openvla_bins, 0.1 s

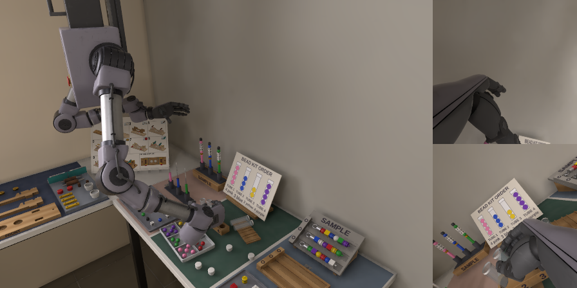R -26 244 1226, -25 -11 96, 97 -9 24, 16, tips 15 30 124, 22 61 125, 5 61 125, -12 43 56, -28 40 51. L -181 -142 1455, 76 43 -49, -64 62 -45, 96, tips 15 12 123, 26 -105 124, 5 -106 125, -16 -106 121, -40 -102 103. Base. Camera 1560, -3 -91 -41

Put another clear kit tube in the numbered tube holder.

128 130 127 133 129 126 3 128 128 128 128 128 128 128 128 128 128 128 128 128 128 128 128 128 128 128 128 128 255 128 128 128 128 128 128 128 128 128 128 128 128 128 128 128 128 128 128
